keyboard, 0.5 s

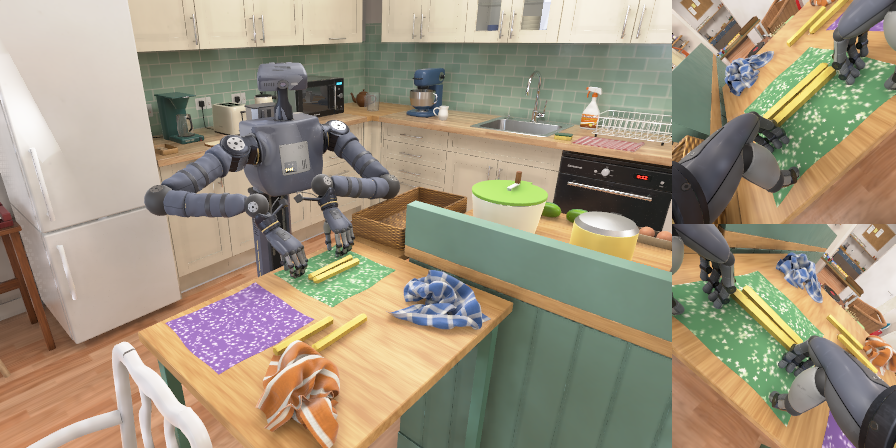R -139 663 1200, 4 100 4, 84 -1 -54, 38, tips 14 19 125, 21 72 126, 4 73 125, -13 73 122, -28 75 109. L -16 664 1325, -4 100 -4, -55 1 84, 39, tips 16 -19 124, 21 -73 125, 4 -73 125, -13 -73 122, -28 -76 110. Base. Camera 679, -1 40 92, 100 2 0

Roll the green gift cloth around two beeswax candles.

R> d4 f1 s2 x18 thumb 0 4 0 index 0 -10 0 middle 0 -6 0 ring 0 -9 0 little 0 -7 0 L> d3 f1 s4 x14 thumb 0 -3 0 index 0 7 0 middle 0 6 0 ring 0 9 0 little 0 6 -1
